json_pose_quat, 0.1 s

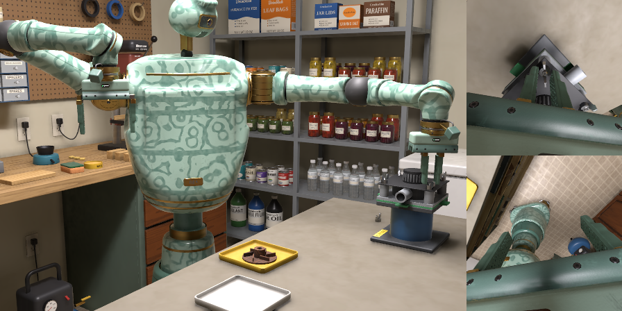R 362 -242 332, 0 0 -100, 0 -100 0, 110. L 514 568 193, -1 0 -100, -29 -96 1, 20. Base. Camera 1687 -214 493, -96 21 -18, 22 98 0
{"right": {"position": [0.362, -0.242, 0.332], "rotation": [0.000, -1.000, 0.000, 0.000], "gripper": 0.110}, "left": {"position": [0.514, 0.568, 0.193], "rotation": [0.003, 0.989, -0.147, -0.003], "gripper": 0.020}, "base": [0.000, 0.000, 0.000]}

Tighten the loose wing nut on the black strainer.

{"left": {"position": [0.514, 0.568, 0.192], "rotation": [0.003, 0.960, -0.279, 0.000]}}
